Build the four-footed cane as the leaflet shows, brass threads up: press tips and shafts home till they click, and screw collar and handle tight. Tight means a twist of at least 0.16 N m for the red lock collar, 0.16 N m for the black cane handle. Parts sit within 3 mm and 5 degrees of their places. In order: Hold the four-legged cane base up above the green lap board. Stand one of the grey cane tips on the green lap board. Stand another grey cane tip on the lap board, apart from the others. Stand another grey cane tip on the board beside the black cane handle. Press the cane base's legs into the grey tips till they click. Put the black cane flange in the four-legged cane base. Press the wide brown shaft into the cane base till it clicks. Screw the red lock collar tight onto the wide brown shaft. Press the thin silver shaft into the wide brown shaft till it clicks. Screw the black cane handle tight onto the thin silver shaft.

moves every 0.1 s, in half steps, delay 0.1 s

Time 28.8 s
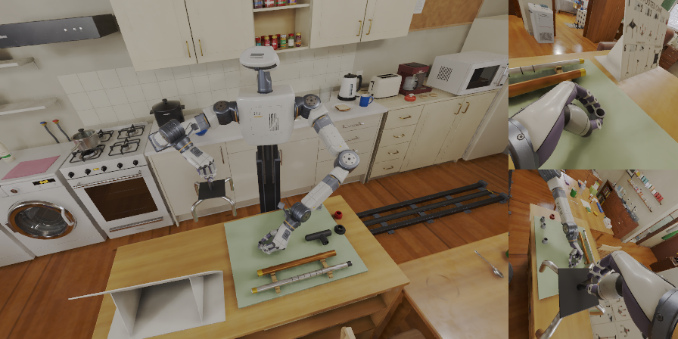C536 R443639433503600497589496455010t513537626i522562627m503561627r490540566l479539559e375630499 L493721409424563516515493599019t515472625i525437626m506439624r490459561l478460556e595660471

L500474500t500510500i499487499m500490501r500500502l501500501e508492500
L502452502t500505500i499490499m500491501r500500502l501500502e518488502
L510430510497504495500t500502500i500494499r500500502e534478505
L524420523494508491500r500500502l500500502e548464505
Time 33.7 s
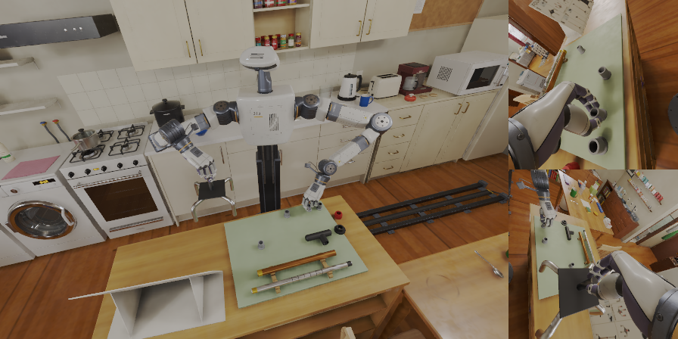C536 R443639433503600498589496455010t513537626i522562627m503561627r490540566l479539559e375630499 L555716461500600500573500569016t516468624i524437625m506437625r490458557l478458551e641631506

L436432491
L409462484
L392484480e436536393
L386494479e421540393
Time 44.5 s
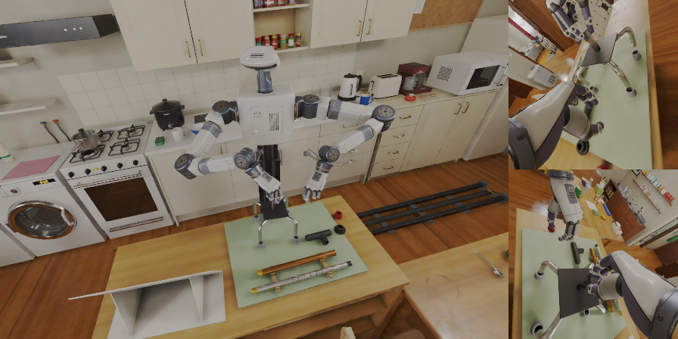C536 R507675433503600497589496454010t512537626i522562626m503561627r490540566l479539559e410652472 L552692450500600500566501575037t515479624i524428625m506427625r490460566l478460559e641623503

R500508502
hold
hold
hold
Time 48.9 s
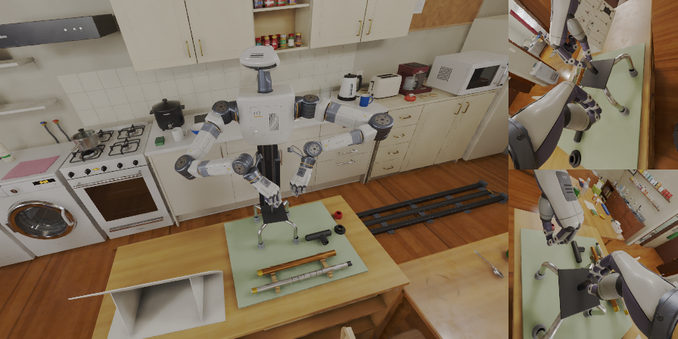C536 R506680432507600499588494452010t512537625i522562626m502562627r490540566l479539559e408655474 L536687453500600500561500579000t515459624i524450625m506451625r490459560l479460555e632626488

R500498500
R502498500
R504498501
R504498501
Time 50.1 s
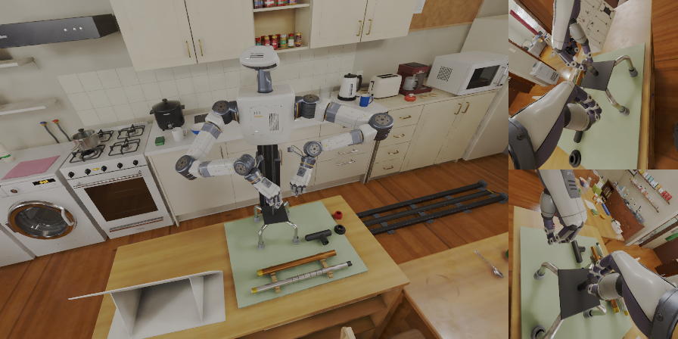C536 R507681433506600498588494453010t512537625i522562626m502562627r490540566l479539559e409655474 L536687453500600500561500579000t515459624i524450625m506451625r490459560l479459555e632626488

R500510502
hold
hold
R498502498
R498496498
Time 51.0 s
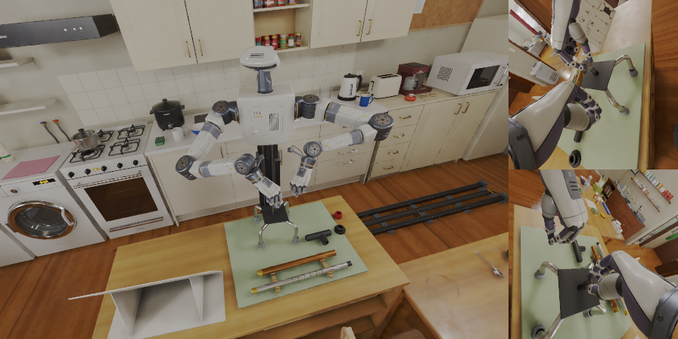C536 R507681433505600497588495453010t512537625i522562626m502562627r490540566l479539559e410655474 L536687453500600500561500579000t515459624i524450625m506451625r490459560l479459555e632626487

hold
hold
hold
R500496500
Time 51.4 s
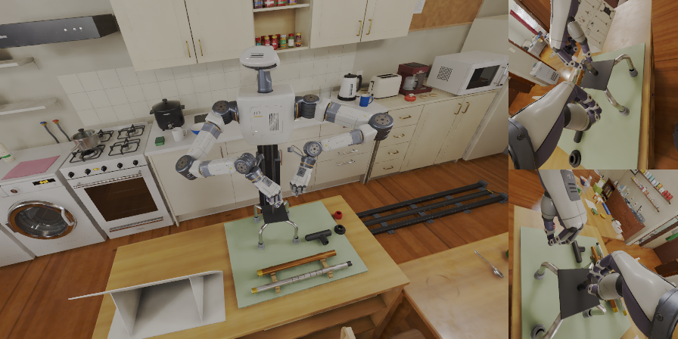C536 R507680433505600497588495453010t512537625i522562626m502562627r490540566l479539559e410655474 L536687453500600500561500579000t515459624i524450625m506451625r490459560l479459555e632626488

hold
hold
R500498500
R500500500
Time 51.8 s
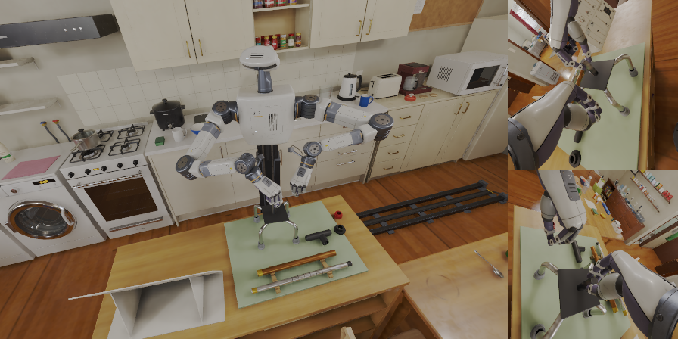C536 R507680433505600497588495453010t512537625i522562626m502562627r490540566l479539559e410655474 L536687453500600500561500579000t515459624i524450625m506451625r490459560l479459555e632626488

R500502502
R502502502
R500504502
R500504500
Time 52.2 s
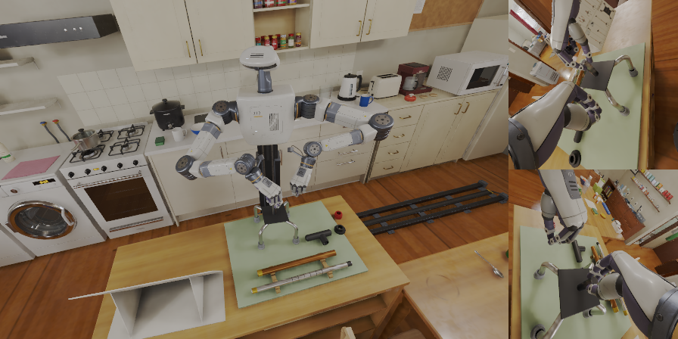C536 R507681433505600497588495453010t512537625i522562626m502562627r490540566l479539559e410655474 L536687453500600500561500579000t515459624i524450625m506451625r490459560l479459555e632626488

R500506500
R500506500
hold
hold
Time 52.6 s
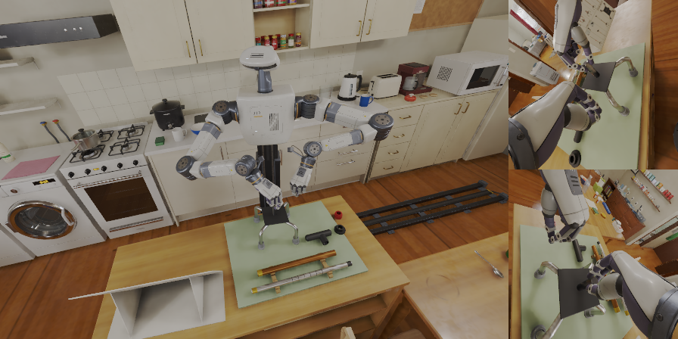C536 R507683432505600497588494453010t512537625i522562626m502562627r490540566l479539559e410656474 L536687453500600500561500579000t515459624i524450625m506451625r490459560l479459555e632626488

R500502500t499506498i499493498m501492497
R498502498t500502499i500498499m500497499
Rt500499500i500501500m500501500
R495502495t500498500i500504500m500504500 L496500497
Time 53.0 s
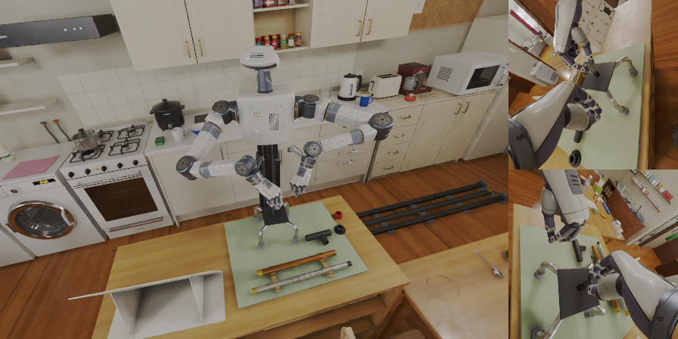C536 R507683432505600497588494453011t512535626i522562626m502561627r490540566l479539559e410656474 L536687453500600500561500579000t515459624i524450625m506451625r490459560l479459555e632626488

R489504482t500496500i499506500m499506500 L482504490
R482508468502502500500t501486499i500511499m501512499 L465506481
R474516456502508502500t502489499i501510499m503506499 L454510475
R471524453501512504500t502493499i502504499m503502499 L453510472
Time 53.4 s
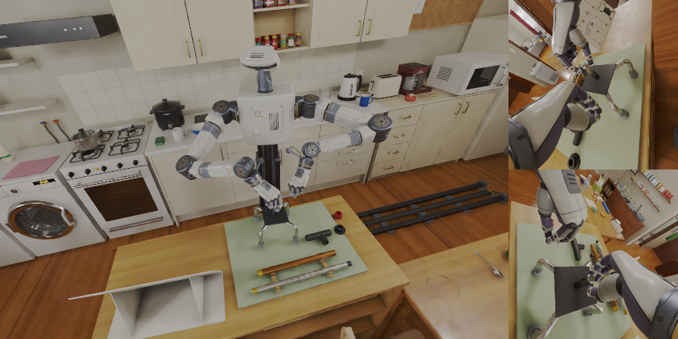C536 R506684429505600498588495452023t512530626i522569626m502568626r490540566l479539559e409656474 L532688452500600500561500579000t515459624i524450625m506451625r490459560l479459555e629627484

R475528460503516505500t502499500i501497500m503498500 L450510474e454510452
R481526472503518505500t501501500i501495500 L452508476e452504454
R487522483503516505500i500496500m501499500 L459506480e458504463
R490516488501512504500 L467506481e467508473
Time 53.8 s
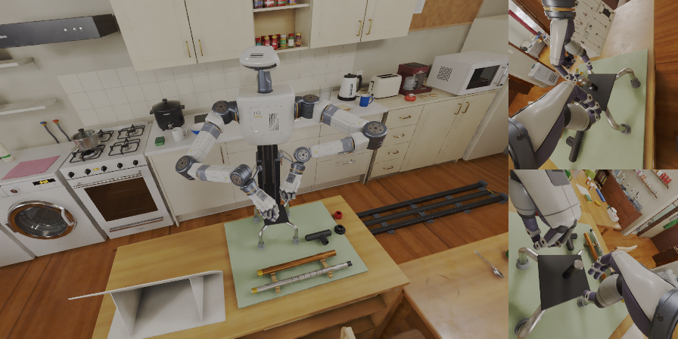C536 R500689421501600499582498443032t515524625i523571626m506570626r490540566l479539559e409656475 L522690446500600500561500579000t515459624i524450625m506451625r490459560l479459555e620629474

R495508495 L482504488e480506486
L493502496e491502494
Le498500500
L502500502500500500500
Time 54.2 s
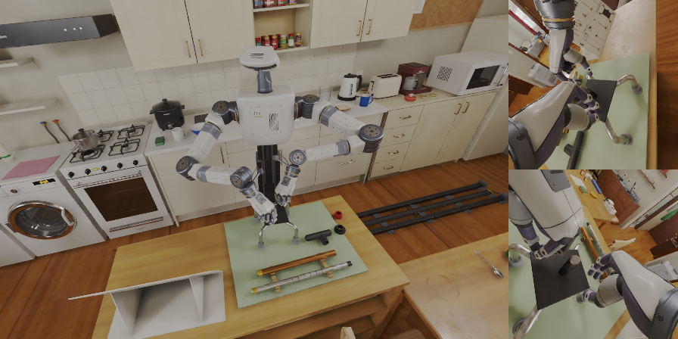C536 R499691419500600500579500439030t515524625i524569625m506569626r490540566l479539559e409657475 L517691443500600500561500579000t515459624i524450625m506451625r490459560l479459555e615630470

R500502500t500506500i500495500m500494500
R500506498 L500504500
R500508498t500506500i500495500m500494500 L500508500
R500510500t500506500i500495500m500494500 L500512500
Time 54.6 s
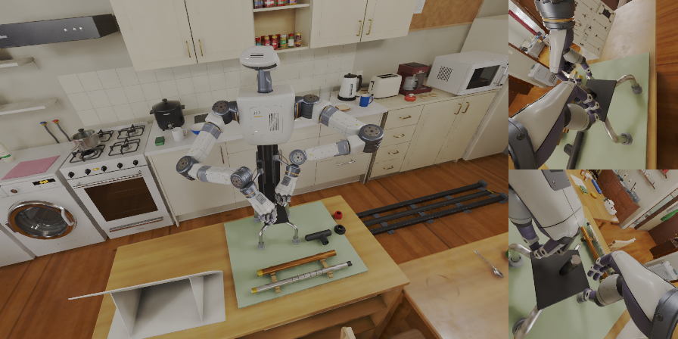C536 R499691419500600500579500439023t515528625i524566625m506565626r490540566l479539559e410657475 L518691444500600500561500579000t515459624i524450625m506451625r490459560l479459555e615630470

R500510500t500506500i500495500m500494500 L502512502
R500510500t500506500i500495500m500494500 L500510502
R502510500t500506500i500494500m500494500 L500510500
R500512500t500506500i500495500m500494500 L500510500
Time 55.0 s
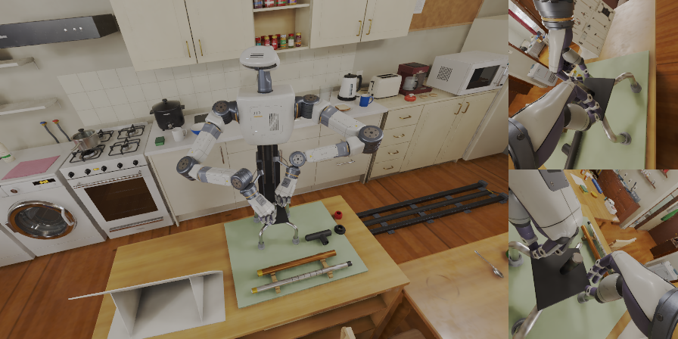C536 R499693419500600500579500439010t515535625i524560626m506558626r490540566l479539559e410658475 L518693444500600500561500579000t515459624i524450625m506451625r490459560l479459555e615631471

R500512500t500506500i500494500m500494500 L500512500
R500514500t500505499i500494499m500496499 L500514500
R500518500t500507498i500497499m500497498 L500518502
R500526498t502520492i498492496m499492495r500500498l500500498 L502522500t502482493i497508497m499507496l500501501
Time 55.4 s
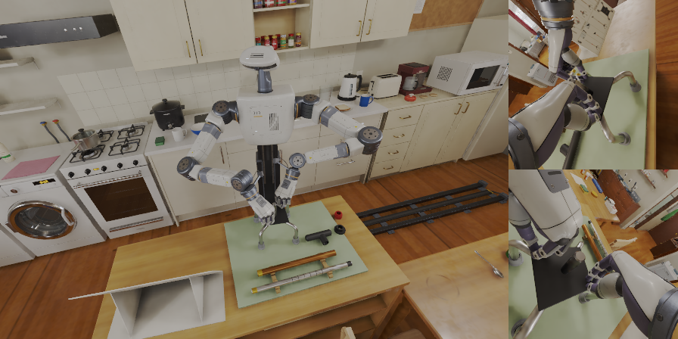C536 R499695419500600500579500439000t515540625i524553626m506552626r490540566l479539559e410658476 L518695444500600500561500579000t515459624i524450625m506451625r490459560l479459555e615633471

R500532498t504532484i496487494m499486492r500500497l500500497 L500528498t505469484i495515493m498514491l500501500
R500532498t506539476i495482491m498481488 L500530498t506462477i494518490m498518488r499499498l500500498
R501534496t506537477r500500497l501500497 L503534496t506464478m498517489r499500497
R499538496502500500500r500500497e499508506 L504538499i494516491r500499497
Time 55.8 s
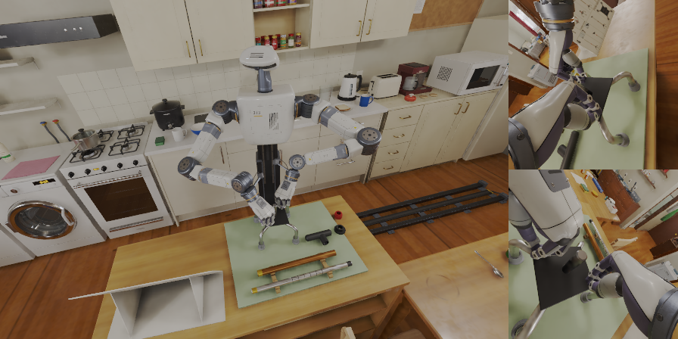C536 R499698420500600499579500439000t514546623i522551624m505549624r490540563l479539557e410660477 L517698444499600499561501579000t515455623i524453624m506452624r490459560l478460554e615635471

R500546500t506534479l501501498e499510506 L506544499t506467480r500499498l500499498
R498552500i495486493m498484490r500500497l500501498 L508550500r500499498
R496554499i495485492l500500498 L504548499r500499498
R494556499r500501497l500500498 L504548499
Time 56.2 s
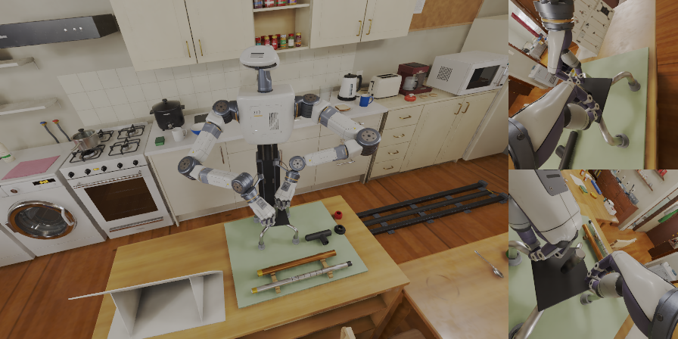C536 R500699419501600498579497439000t515548622i524549624m506548624r490540560l479540554e410660477 L517699444498600498561503579000t514454622i523455623m506453624r490458557l478459552e615636471

Rl500501498
Rr500501498
Rr500501498
R496542497r500501499l500501499 L511540498t506469480i495514492m499515490
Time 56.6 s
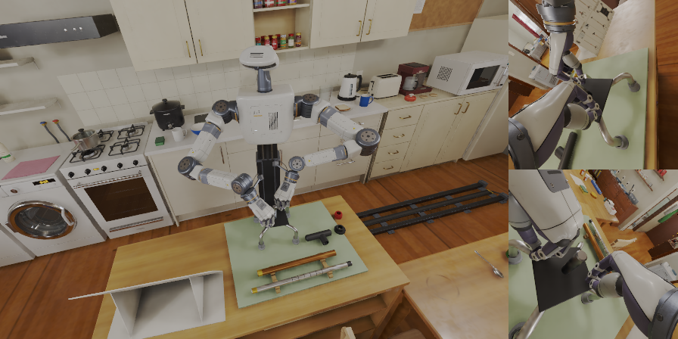C536 R499700420502600498579497439000t514549622i523549623m506549624r490541557l478541552e410660477 L516700444498600498561503579000t514453622i523454623m506453624r490457556l478459551e614637471

R493524496t504520489i498494497m499493495r500500501l500500501 L511522498t504481489i498504497m500505495r500501502l501500501
R485500493t501493500i501511501m500512500r500499504l501497503 L511498498t501509501i501486502m501485501r500501503l501502505
R475464491t500473502i501522501m501523501r500499508l501497506 L509460498t500529503i501473502m501472502r500502508e503466495
R471426490502502500500t500471503i501521501l500499506 L507424495t500531503m501475502r500501505l500502507e509446494
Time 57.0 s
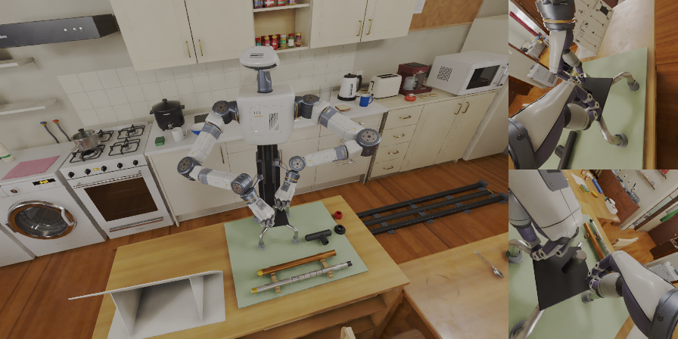C536 R498700420501600500579499439000t515549622i523552624m505551623r490541558l478541552e409660477 L518700444499600500561501579000t515453621i524449624m507449623r490458558l479459552e615636472

R469400500504506493500i500516501m501516502r500500504l500500505 L524410494i500481500m500482501
R465402509505512487500r500500502 L550424494500504498500r500500502l500500503
R469424512508518481500r500500502 L579460483500506500500
R473452513511524478500 L596498476500506500500r500500502
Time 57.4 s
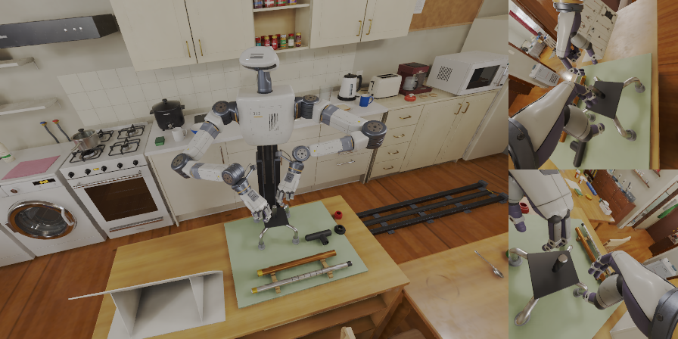C536 R492682419505600502576497435038t515521625i524574625m507573625r490540565l479539559e403653477 L523684443500600500562500579044t515483624i524424625m507423625r490459563l478461559e620625474

R476472516513526476500t500499500 L605522474500506500500r500500502
R478480518513526476500 L605526474500508500500e554484576
R480482520513524476500 L600524477500508500500r500501501
R477482522511524474500 L600524477500506500500
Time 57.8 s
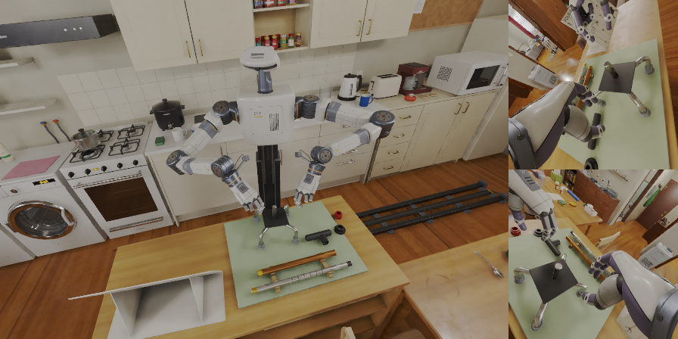C536 R487674423522597507563491423040t515519625i524574625m507574625r490541566l479539559e396653483 L544686438500600500565500576046t515484624i524423625m507422625r490459565l478461560e634622489

R478482520511526474500 L602526478500506500500
R480482520511526474500 L603528476500506500500
R480482520513526474500 L603530476500508498500
R480484520513524476500 L598538477500508498500
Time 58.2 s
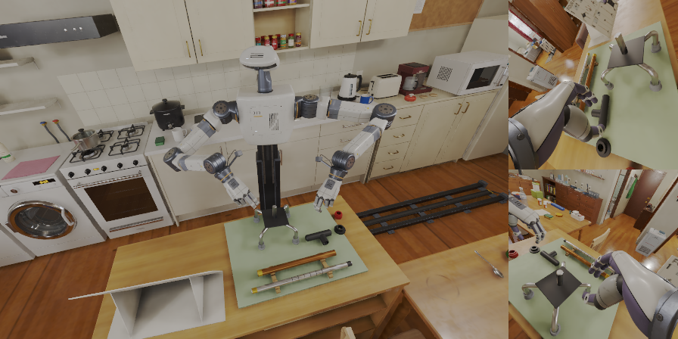C536 R483669427542590509545487412040t515519625i524574625m507574625r490541566l479539559e389654492 L565691433499600500569500573046t515484624i524423625m507422625r490460566l478461559e641620502

R480484520511524476500 L588552479500506500500
R480484520511524476500 L573568482500504500500
R482484519511522478500 L543580490e493516484
R484486517510520480500 L515586497
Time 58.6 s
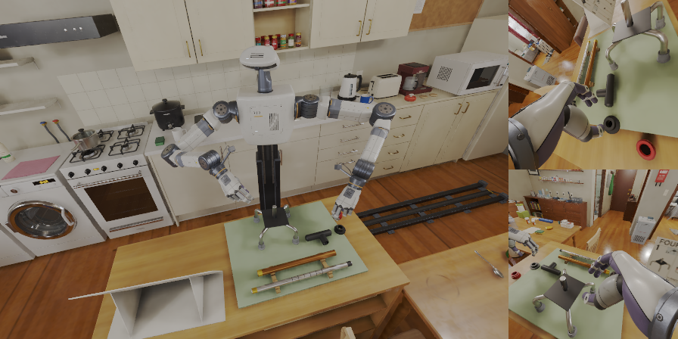C536 R480665431559581507527489404040t515519625i524574625m507574625r490541566l479539559e383653502 L583701428500600501572500570046t515484624i524423625m507422625r490460566l478461559e643622507

R487490514507516483500e482490529 L500572498498502500500
R490494508504510489500 L500556502
R495498505503506495500 L500542500
L500534500
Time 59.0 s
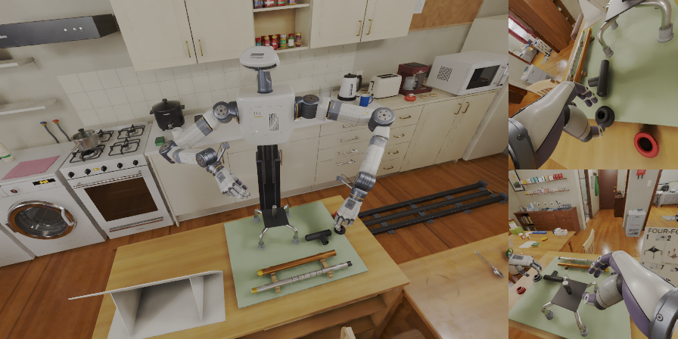C536 R477663434569573503514491401040t515519625i524574625m507574625r490541566l479539559e379652508 L585716427500600500572500569046t515484624i524423625m507422625r490460566l478461559e641626503

L500520500
hold
L500500500
R500500500
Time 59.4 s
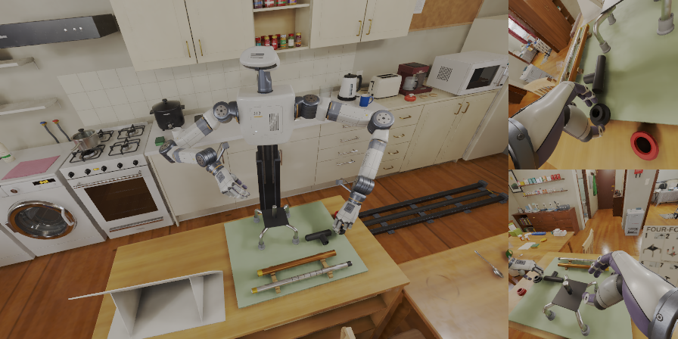C536 R477663434569572503513492401040t515519625i524574625m507574625r490541566l479539559e379652509 L585721428500600500572500569046t515484624i524423625m507422625r490460566l478461559e640628501

hold
hold
R495496503501504494500 L500502498t500488500i500512500m500512500
R492492509504510489500 L498504498
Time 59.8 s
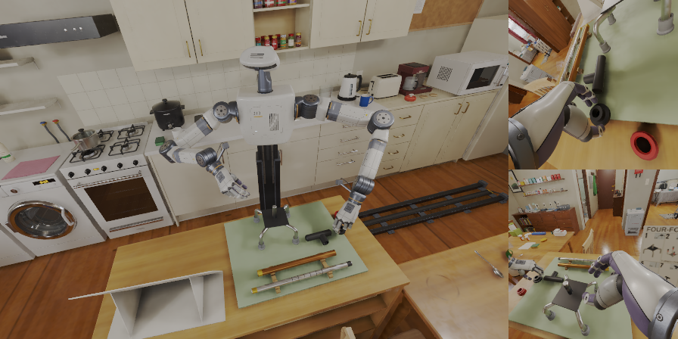C536 R477662434569572503512492401040t515519625i524574625m507574625r490541566l479539559e379652509 L585721428500600500572500569046t515484624i524423625m507423625r490460566l478461559e640628501

R489490514507514487500 Lt500499500i500502500m499502500
R487490516507516485500 L498502500t500496499i499501499m499501499r500500499l501500499
R487490514507516485500 L500504500t501489497i499504498m499503498r500500497l501500497
R487490512507516485500 Lt501481496i499510498m500509497
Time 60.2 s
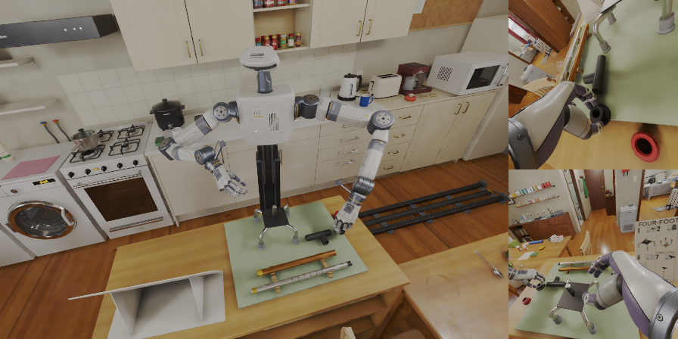C536 R475660437576564498502496400040t515519625i524574625m507574625r490541566l479539559e376651514 L585721427500600500572500569031t515476624i524430625m506430625r490460565l479461559e639628501

R490490510507514487500 L500504498r500500497
R492494509504510489500 Lr500500497l500500498
R497496505 L500504500l501500498
L500506500r500500497l501499498
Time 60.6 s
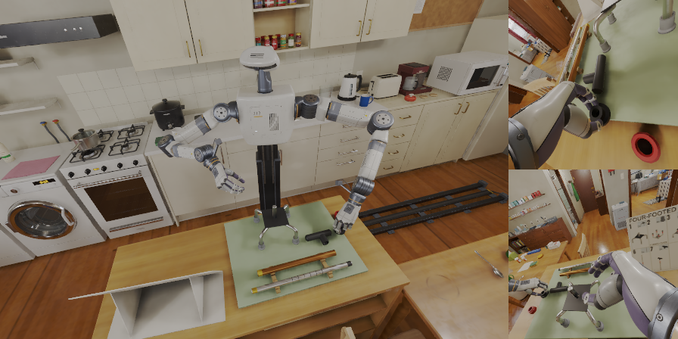C536 R473658439582558494493500400040t515519625i524574625m507574625r490541566l479539559e374649519 L585721427500600500572500569027t515473624i524431625m506432624r490460562l479461556e639629501

R500500498 L500508500r500500497l500499498
L500504500
L500484502t502485496r500499498l500500498
L500456500
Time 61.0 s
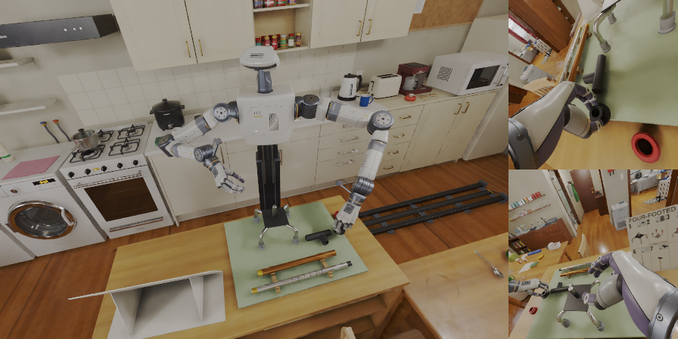C536 R473658439582557494493499400040t515519625i524574625m507574625r490541566l479539559e374649520 L585721427500600500572500569027t515473624i524431625m506432624r491460559l479460553e639629501

L500424498r499499498l500499498
L500402500
L498390502e516460532
L494386501r500498499l500499499
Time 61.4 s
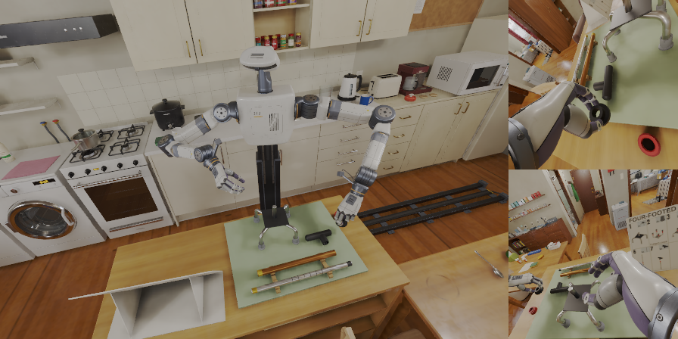C536 R474658439582557494493499400040t515519625i524574625m507574625r490541566l479539559e374649519 L585705427500600500572500569027t515473624i524431625m506432624r490459557l478459551e642624505

L482388498
L467396500
L447406502
L426418504
